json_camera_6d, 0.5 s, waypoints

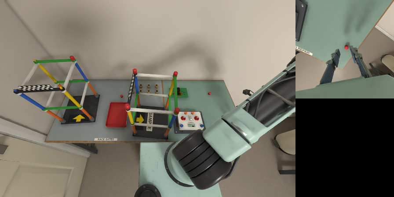R 602 112 785, -1 54 84, 71 -59 39, 40. Base. Head 0 57. Camera 808, 0 -54 -84
{"arm": {"position": [0.602, 0.112, 0.785], "rotation": [-0.707, -0.596, 0.381, 0.708, -0.590, 0.389], "gripper": 0.040}, "base": [0.000, 0.000, 0.000], "head": [-0.002, 1.002]}

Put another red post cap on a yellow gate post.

{"arm": {"position": [0.615, 0.132, 0.811], "rotation": [-0.707, -0.593, 0.385, 0.707, -0.596, 0.381], "gripper": 0.040}, "base": [0.000, 0.000, 0.000], "head": [-0.003, 1.000]}
